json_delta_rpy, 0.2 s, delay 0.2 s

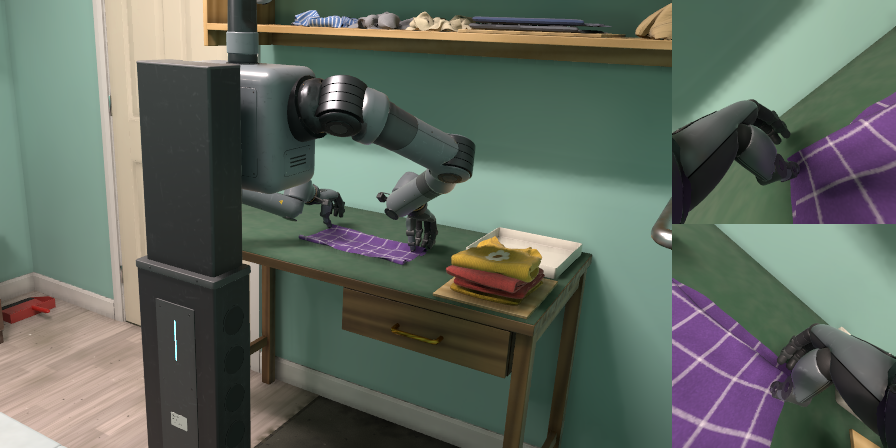R 652 -149 22, 1 0 -100, 100 -1 1, 29, tips 17 25 123, 26 70 124, 6 72 124, -15 70 121. L 685 156 40, 42 0 -91, -91 1 -42, 40, tips 17 -19 124, 26 -74 125, 6 -75 125, -15 -75 121. Base. Camera -1051 -901 637, 82 49 -29, 52 -85 3

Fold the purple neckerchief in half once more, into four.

{"right": {"position": {"x": -2.3, "y": 0.0, "z": -0.2}, "grip": 0.24, "thumb": {"thumb_x": -0.8, "thumb_y": -3.8, "thumb_z": 2.0}, "index": {"index_x": 0.5, "index_y": 1.6, "index_z": 1.1}, "middle": {"middle_x": 0.0, "middle_y": -1.1, "middle_z": 0.7}, "ring": {"ring_x": 0.2, "ring_y": -1.8, "ring_z": 0.0}}}
